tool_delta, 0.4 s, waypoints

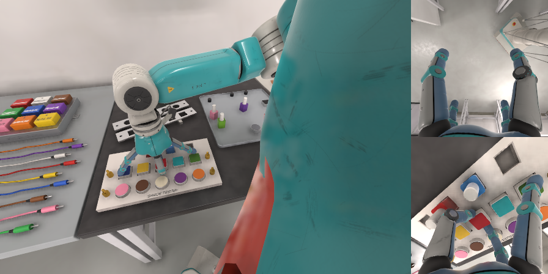R -119 350 252, 1 100 0, 37 -1 -93, 24, tips 0 -18 122, 93 0 111, 0 19 122, -95 0 108. L -458 -151 -327, 0 100 0, 50 0 87, 126, tips 0 73 123, 73 0 123, 0 -73 123, -73 0 123. Base. Head -60 45. Camera 375, 0 71 71, 100 0 0

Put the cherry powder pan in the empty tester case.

R500500501500500500504t500497500i501500500m500502500r499500500 L500500500 B500500500
